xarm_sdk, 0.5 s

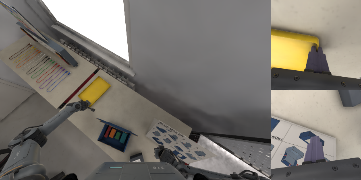R 39 -178 156, 0 0 -100, 0 100 0, 0. L 413 505 21, 23 29 -93, -79 62 0, 3. Base. Head 0 69. Camera 216 0 966, 36 0 -93, 0 -100 0
right.set_servo_cartesian([39.2, -177.6, 155.7, -179.9, -0.1, 179.9])
right.set_gripper_position(0)
left.set_servo_cartesian([412.9, 504.7, 21.3, 179.7, 21.9, -128.3])
left.set_gripper_position(23)
base.move(0.0, 0.0, 0.0)
head.move(0.0, 68.8)

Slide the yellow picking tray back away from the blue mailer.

right.set_servo_cartesian([38.9, -177.6, 155.8, -179.9, -0.1, 179.9])
right.set_gripper_position(3)
left.set_servo_cartesian([441.9, 499.3, 22.3, 179.8, 21.9, -128.4])
left.set_gripper_position(240)
base.move(0.1, 0.0, 0.0)
